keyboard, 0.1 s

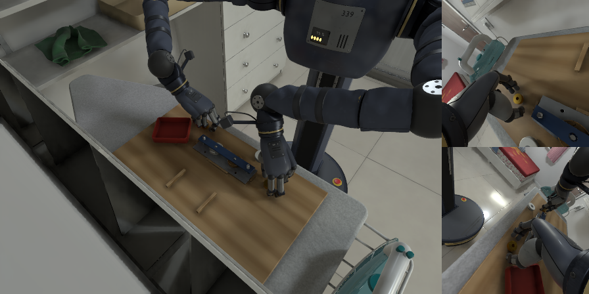R -84 626 604, 0 100 0, 87 0 -50, 39, tips 15 20 124, 24 74 126, 6 74 126, -10 41 64, -22 40 58. L 93 627 381, 0 100 0, -24 0 97, 40, tips 15 -19 124, 24 -74 126, 6 -74 125, -10 -40 63, -21 -39 58. Base. Camera 1536, -4 78 63, 100 5 0

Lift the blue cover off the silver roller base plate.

R> r9 ring 0 0 1 L> r9 ring 0 0 1
